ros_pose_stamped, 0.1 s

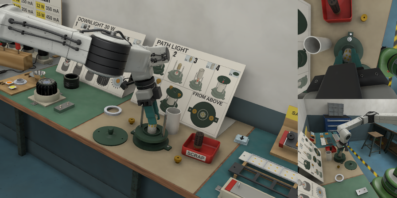R 732 -372 944, 5 -33 -94, -99 -13 0, 26. Camera -275 -771 1552, 83 35 -44, 43 -90 10
pose: {position: {x: 0.7317, y: -0.3723, z: 0.9439}, orientation: {x: 0.741, y: -0.650, z: 0.128, w: 0.110}}
gripper: {position: 0.0264}

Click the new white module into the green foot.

pose: {position: {x: 0.7313, y: -0.3716, z: 0.9445}, orientation: {x: 0.741, y: -0.650, z: 0.128, w: 0.110}}
gripper: {position: 0.0404}
